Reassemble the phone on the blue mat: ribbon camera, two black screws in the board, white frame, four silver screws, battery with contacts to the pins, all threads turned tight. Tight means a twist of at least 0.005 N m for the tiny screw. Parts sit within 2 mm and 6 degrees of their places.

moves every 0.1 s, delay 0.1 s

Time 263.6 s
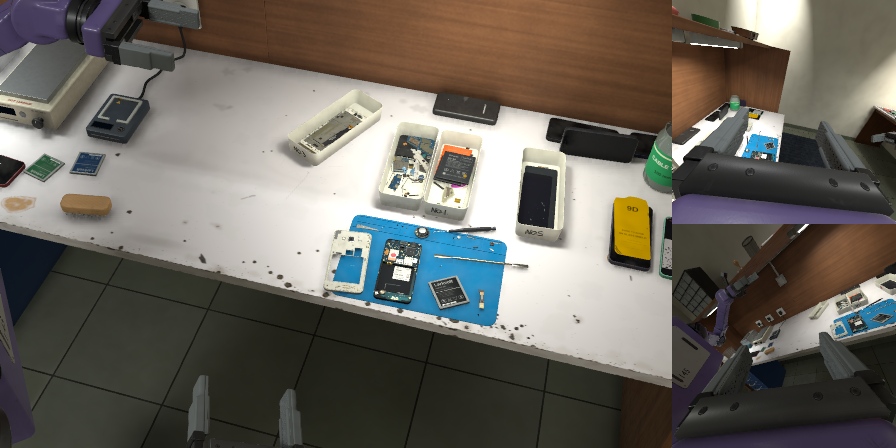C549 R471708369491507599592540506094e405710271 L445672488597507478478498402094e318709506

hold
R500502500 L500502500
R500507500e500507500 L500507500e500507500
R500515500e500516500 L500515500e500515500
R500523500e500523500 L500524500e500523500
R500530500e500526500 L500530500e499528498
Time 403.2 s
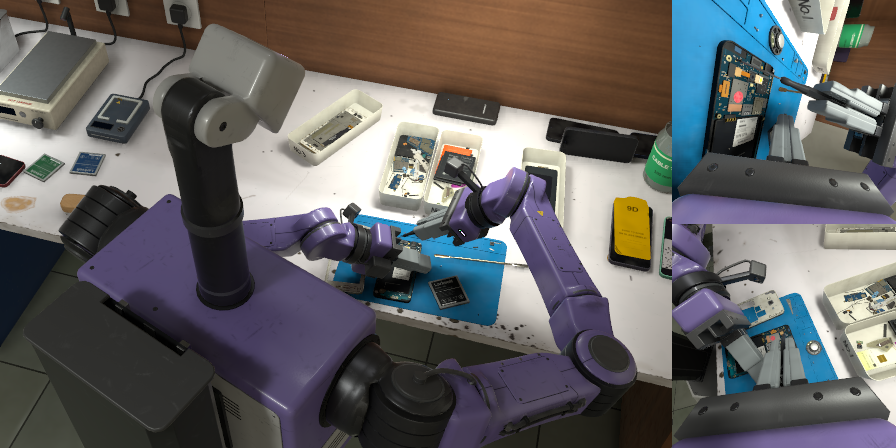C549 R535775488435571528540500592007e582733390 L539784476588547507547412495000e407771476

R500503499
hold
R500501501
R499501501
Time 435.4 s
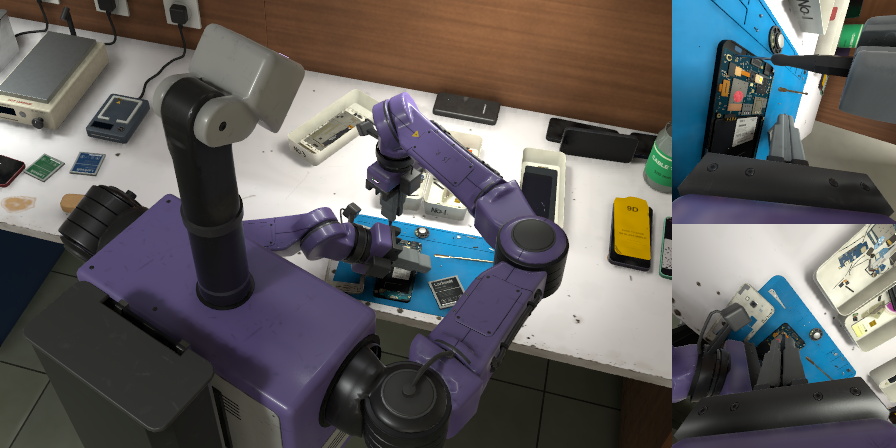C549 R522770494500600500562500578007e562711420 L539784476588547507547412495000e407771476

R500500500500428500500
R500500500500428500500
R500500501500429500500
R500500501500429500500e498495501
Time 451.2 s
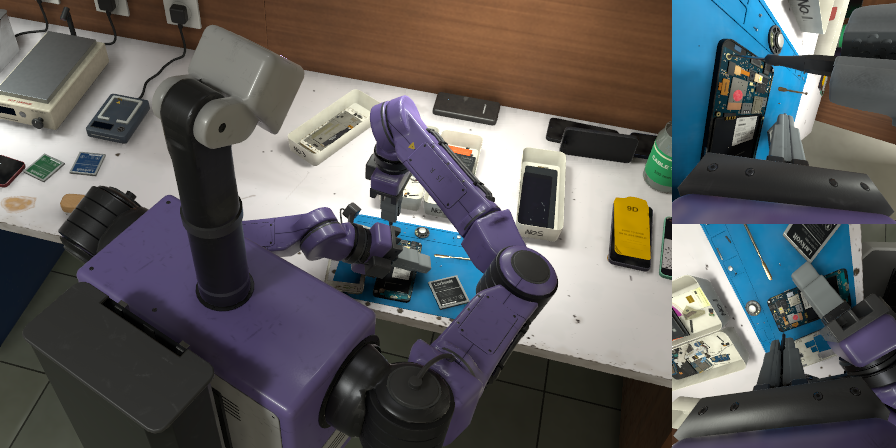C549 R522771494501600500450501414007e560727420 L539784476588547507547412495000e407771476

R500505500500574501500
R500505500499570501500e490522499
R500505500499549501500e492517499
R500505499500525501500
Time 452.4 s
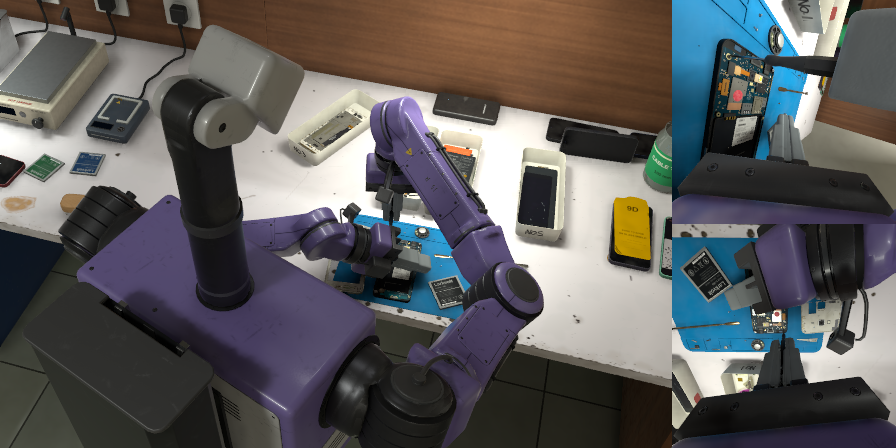C549 R522771494501600501400501506007e557735420 L539784476588547507547412495000e407771476

R500495500500485501500
R500497499500466500500
R500498499500447500500
R500499499500434500500
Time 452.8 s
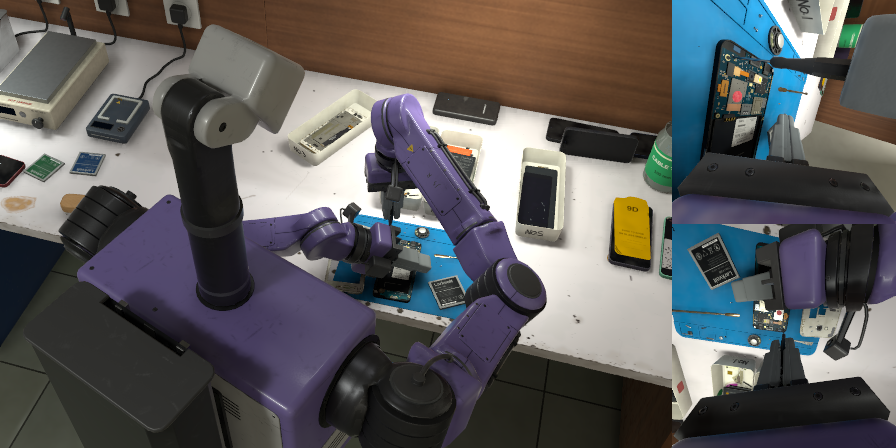C549 R522770494500600500402500481007e557733420 L539784476588547507547412495000e407771476

R500500500500430500500
R499500500500429500500
R500500500500429500500
R500500499500428500500
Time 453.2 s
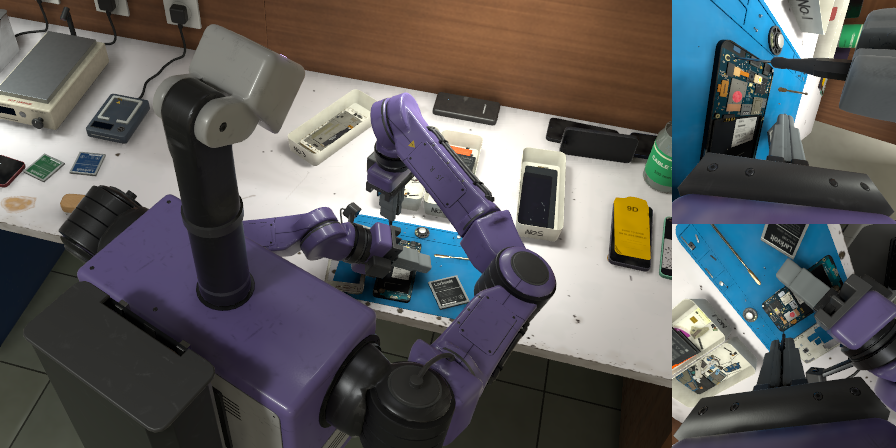C549 R522770494500600500449500414007e560727420 L539784476588547507547412495000e407771476

R500500499500428500500
R500499499500428501500
R500499500500429501500
R500499500500429501500
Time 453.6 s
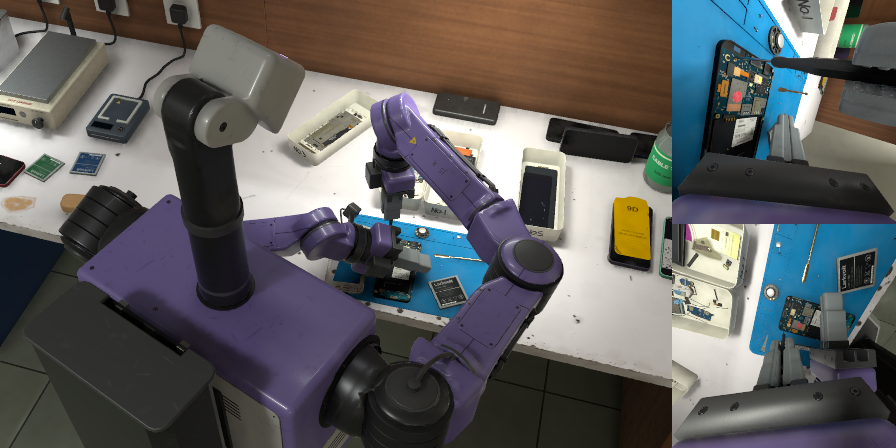C549 R522770494500600500533500406007e561721420 L539784476588547507547412495000e407771476

R500500500500429500500e501490500
R500500499501428500500
R500500499501428500500
R501500500500428500500
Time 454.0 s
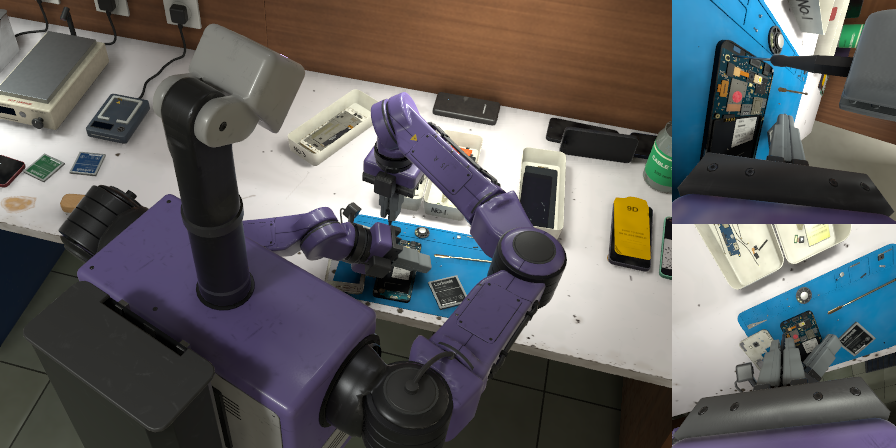C549 R522770494500600500593500464007e562717420 L539784476588547507547412495000e407771476

R501500500500429500500
R501500500500429500500
R500500500500429500500
R500500500500428500500
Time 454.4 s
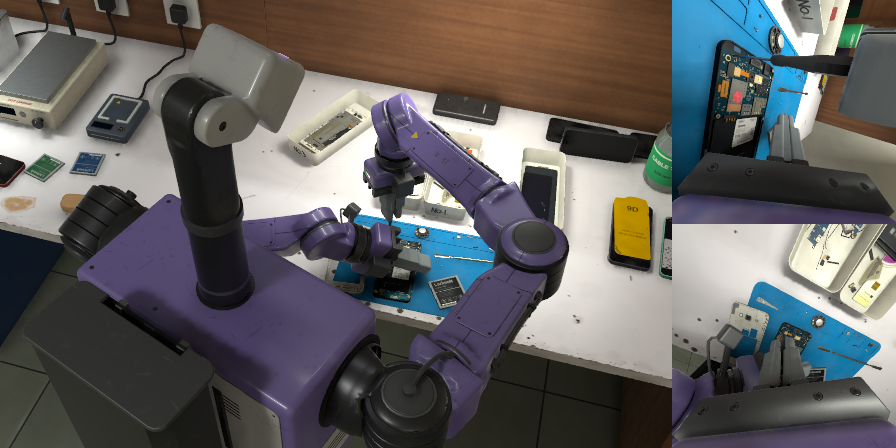C549 R522770494500600500588500548007e562712420 L539784476588547507547412495000e407771476

R500499501500428500500
R500499500500428500500
R500499500500429500500e500493499
R500500500500429500500
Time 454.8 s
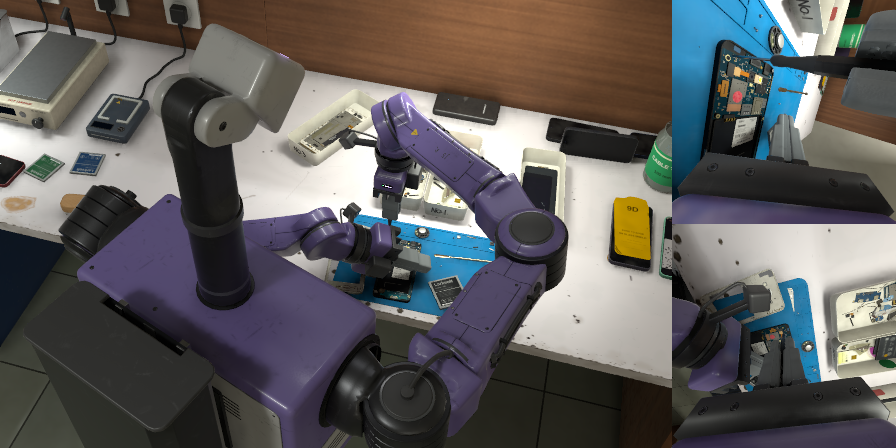C549 R522770494500600500519500598007e562707420 L539784476588547507547412495000e407771476

R500500500499429500500
R500501501499428500500
R500502500500432500500
R500502500500452500500
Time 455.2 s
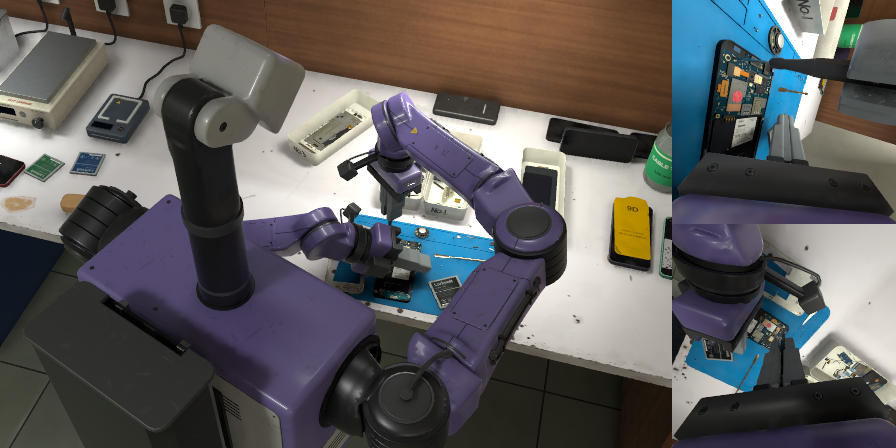C549 R522770494500600500438500578007e561705421 L539784476588547507547412495000e407771476

R500503500500480500500
R500503500500517500500
R500503500500547500500
R500501500500566500500
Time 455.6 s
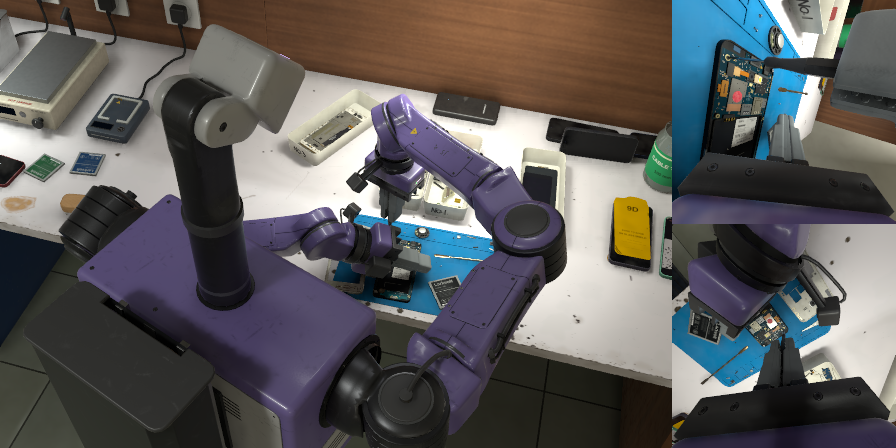C549 R522771494500600500426500567007e561704421 L539784476588547507547412495000e407771476

R500501500500572500500e502512500
R500501500500573500500
R500501500501573500500
R500501500501573500500
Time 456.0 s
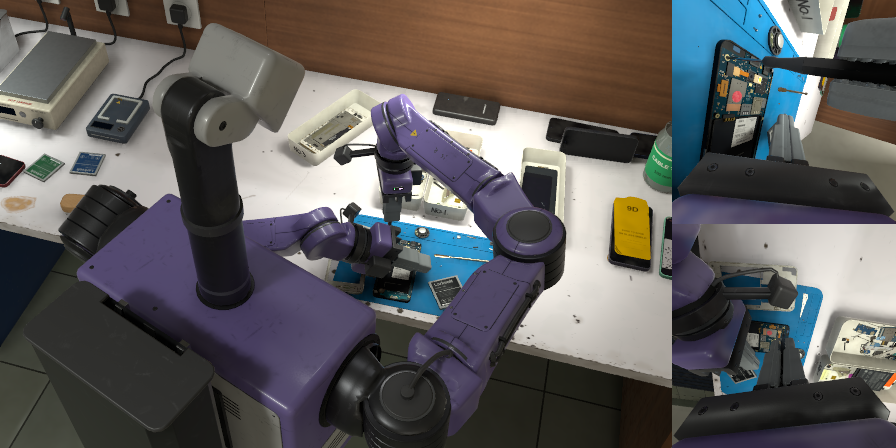C549 R522771494500600499502501600007e561707421 L539784476588547507547412495000e407771476

R500501500501573500500
R500501500501573500500
R500501500501573500500
R500501500501573500500e502515498
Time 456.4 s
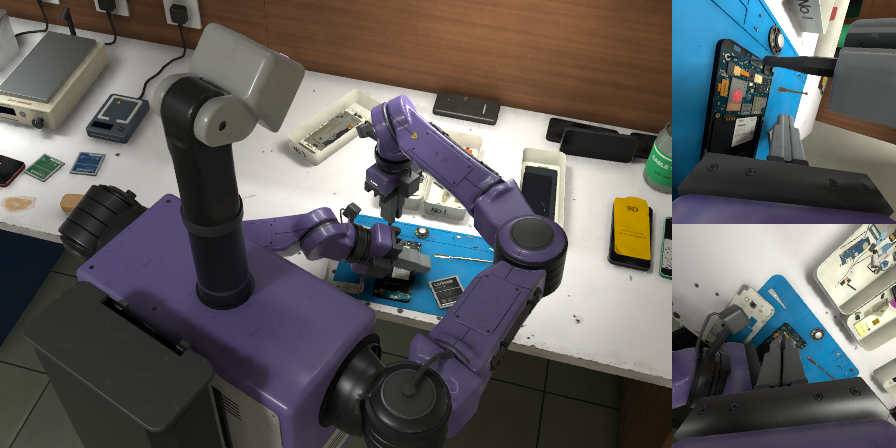C549 R522771494500600500579500561007e562710420 L539784476588547507547412495000e407771475

R500501501500573500500
R500501501500573500500
R500501501500573500500
R500502501501573500500
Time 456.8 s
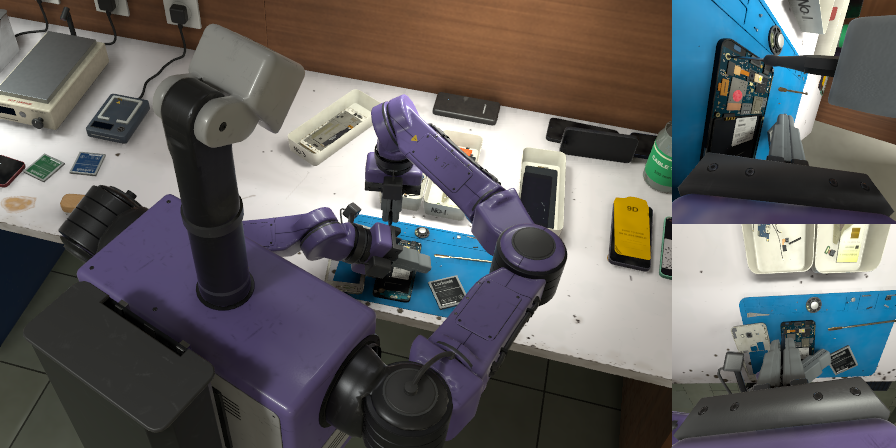C549 R522771494500600499597500478007e562715420 L539784476588547507547412495000e407771476

R500503501501573500500
R500503501500573500500e498519499
R500504501500573500500
R500505501500573500500
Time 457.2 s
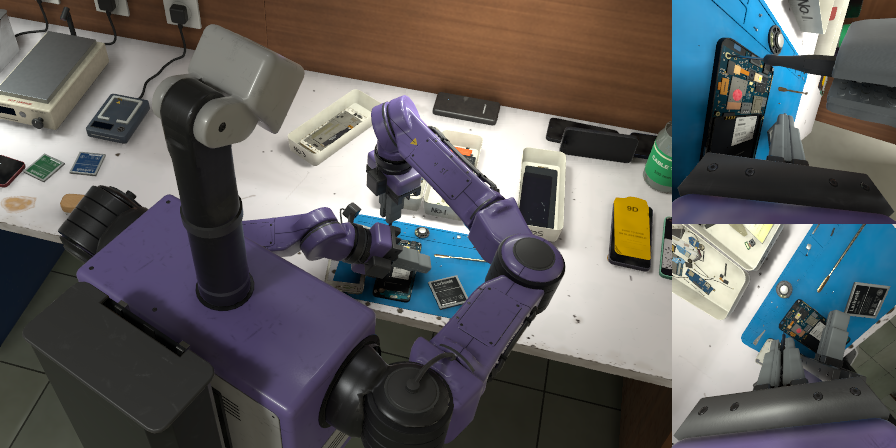C549 R522771494500600500545500410007e562720420 L539784476588547507547412495000e407771476

R500505501500573500500
R500505501500573500500
R501505501499573500500
R501505500499574500500
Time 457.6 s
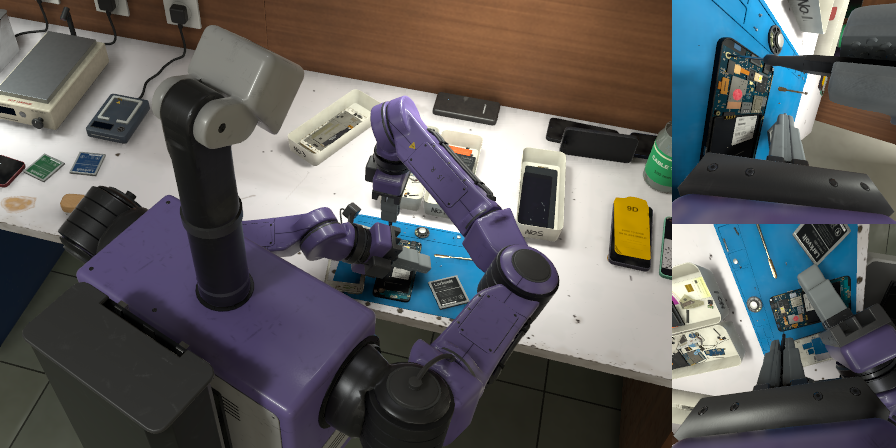C549 R522771494500600501459501409007e560725420 L539784476588547507547412495000e407771476

R501505500500574500500
R501505500500573500500e492522498
R501505500500569500500
R500505500499549501500
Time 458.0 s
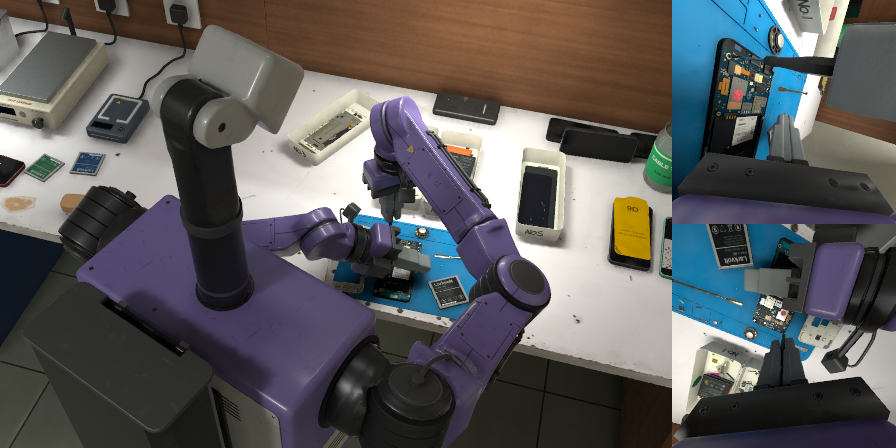C549 R522771494500600501403501474007e558731420 L539784476588547507547412495000e407771476

R500505500
hold
R500505500500501500500
hold
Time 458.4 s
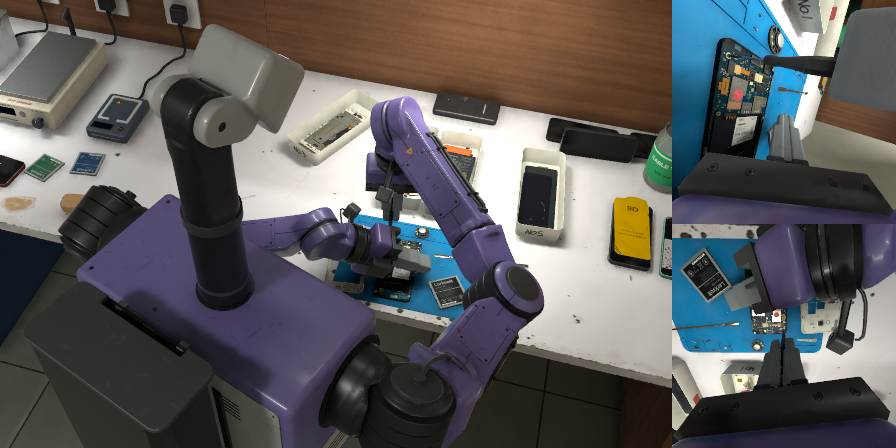C549 R522772494500600500400500506007e557734420 L539784476588547507547412495000e407771476

hold
R500501500
R500497500
R500496500499494501500
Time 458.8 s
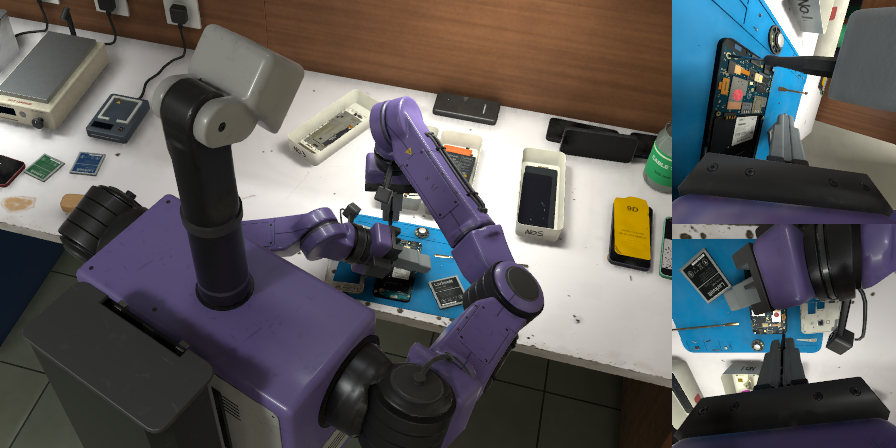C549 R522771494501600500400500507007e557734420 L539784476588547507547412495000e407771476

R500495500500485500500
R500497500500466500500
R500498500500447500500
R500499500500434500500
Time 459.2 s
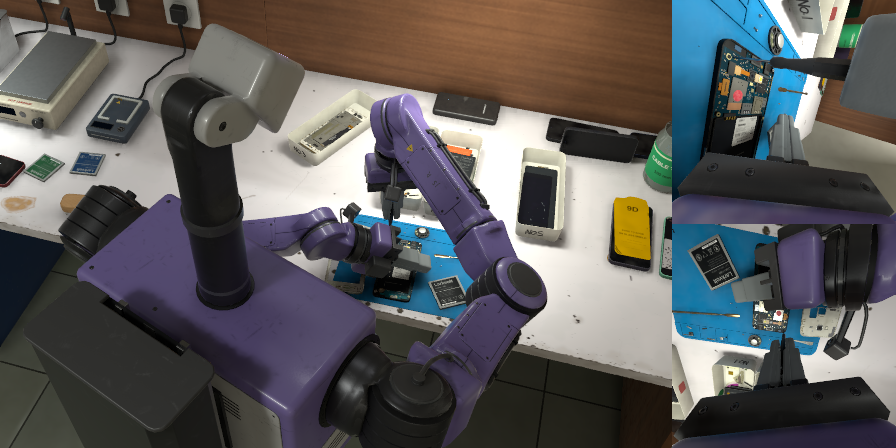C549 R522770494500600500402500482007e557732420 L539784476588547507547412495000e407771476

R499500500500430500500
R499500499500430500500
R500500499500430500500
R500499499500429500500
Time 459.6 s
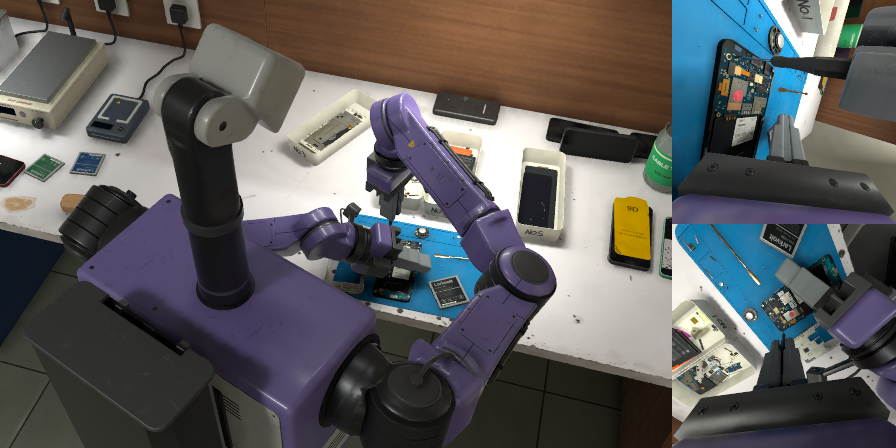C549 R522770494500600500448500415007e560727420 L539784476588547507547412495000e407771476

R500500500500429500500
R500499500500429500500
R500500500500429500500
R500499499500429501500e503489499
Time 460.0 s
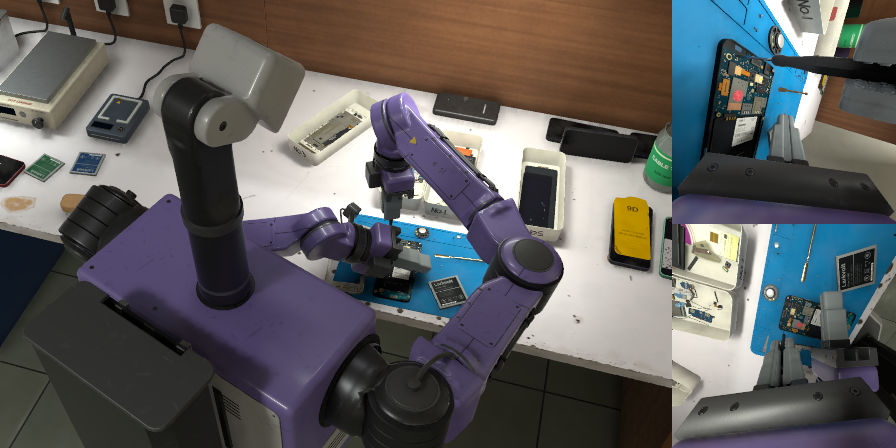C549 R522770494500600500531500405007e561721420 L539784476588547507547412495000e407771476

R500500499500429501500
R501500499500430500500
R501500500500429500500
R501500500500429500500
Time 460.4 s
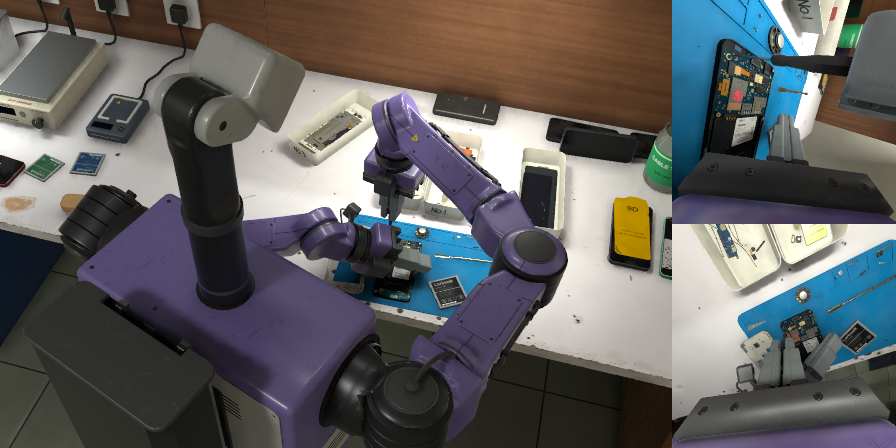C549 R522770494500600500592500461007e562716420 L539784476588547507547412495000e407771475

R500500500500429500500
R500500500500429500500
R500499500500429500500
R500500500500429500500e499493501
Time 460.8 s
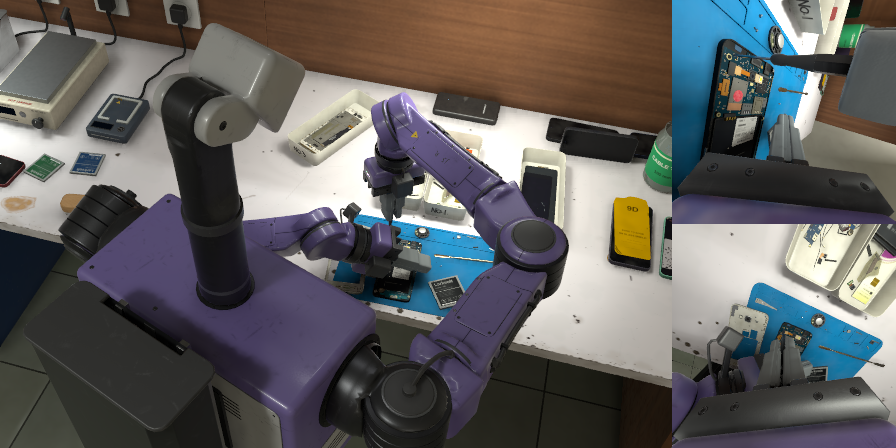C549 R522770494500600500589500545007e562711420 L539784476588547507547412495000e407771475

R500501500500433501500
R500503500500453501500
R501503500500480500500
R500503500500518500500
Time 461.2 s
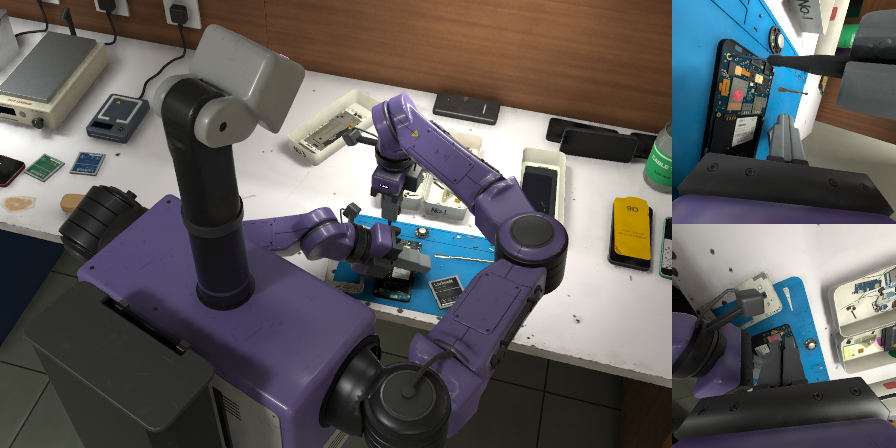C549 R522771494500600500538500592007e562709420 L539784476588547507547412495000e407771476

R500502500500547500500
R499501500500566500500
R500501500500571500500
R500501500500572500500
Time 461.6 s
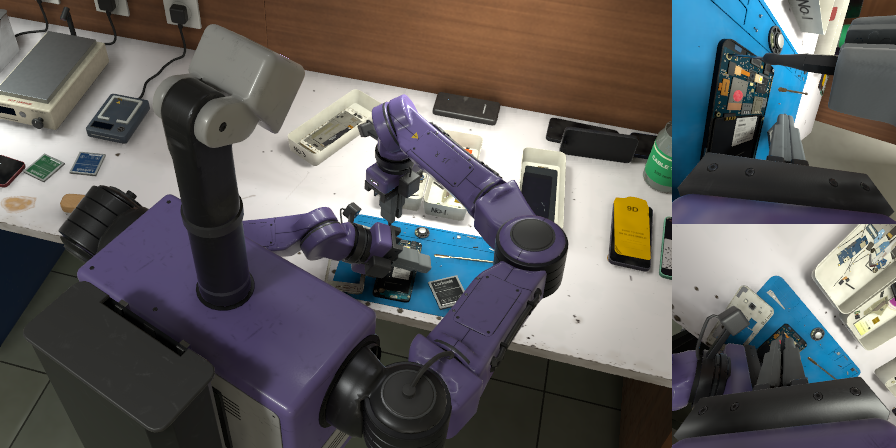C549 R522771494500600500580500560007e562711420 L539784476588547507547412495000e407771476

R500501500500572500500
R500501500500573500500e499515501
R500501500500573500500
R500502500500573500500
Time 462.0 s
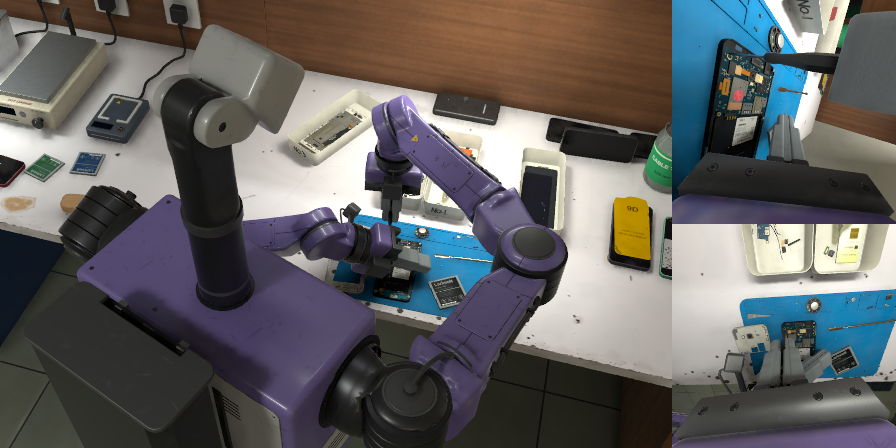C549 R522771494500600500597500476007e562715420 L539784476588547507547412495000e407771476

R500502500500572500500
R500503500499572500500
R500504500499573500500
R500504500499573500500e495518501
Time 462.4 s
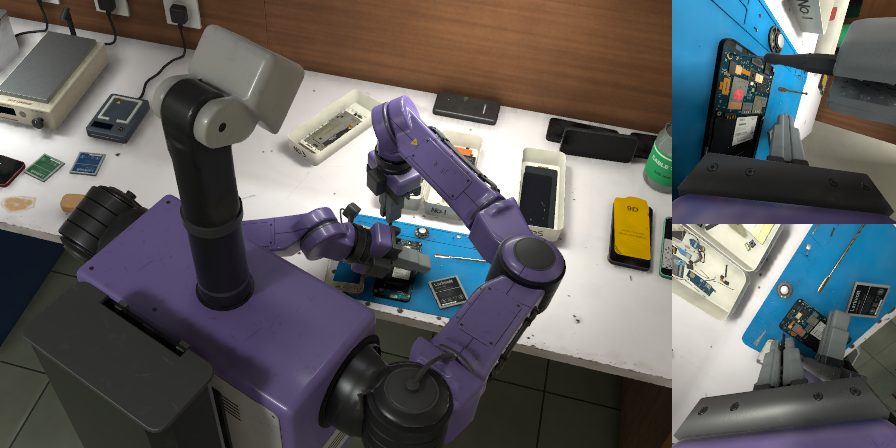C549 R522771494500600500544501410007e562720420 L539784476588547507547412495000e407771476

R500505500499573500500e495521499
R501505500499572500500
R501505500499572500500
R501505500499573500500
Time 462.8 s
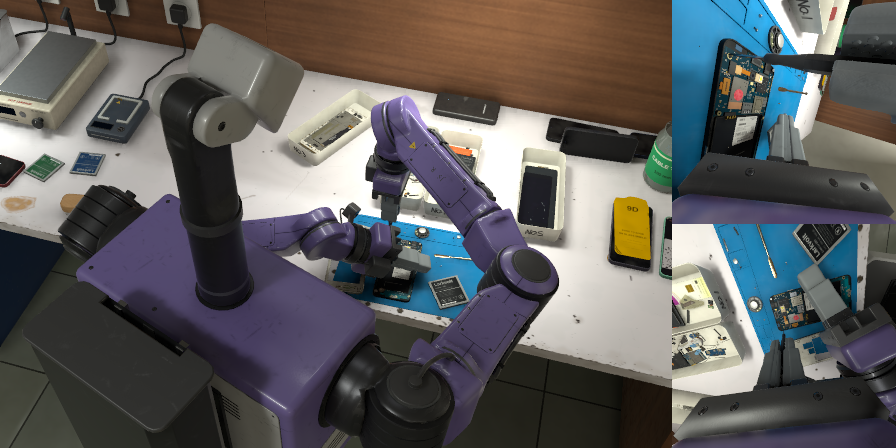C549 R522771494500600501459501409007e560726420 L539784476588547507547412495000e407771475

R501505500499573500500
R501505500499573500500
R501505499499569500500
R501505499499548500500
